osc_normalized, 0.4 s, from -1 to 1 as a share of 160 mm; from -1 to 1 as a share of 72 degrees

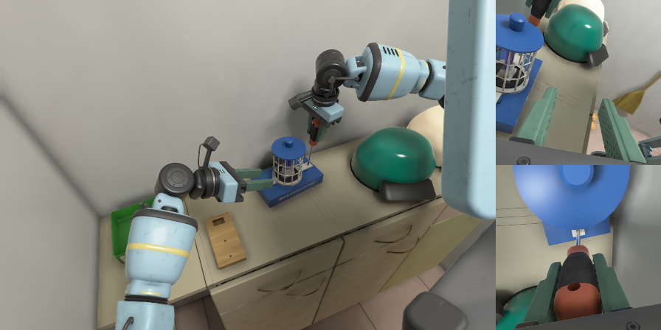R 593 -173 189, 10 -3 -99, 99 -6 10, 31. L 522 76 219, -18 -91 -36, -97 10 24, 44. Base. Camera 176 323 690, 61 -37 -71, -57 -82 -6

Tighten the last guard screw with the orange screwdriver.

[0.000, 0.000, 0.000, 0.011, -0.002, -0.078, 0.99, 0.000, 0.000, 0.000, 0.000, 0.000, 0.000, 0.21, 0.000, 0.000, 0.000]
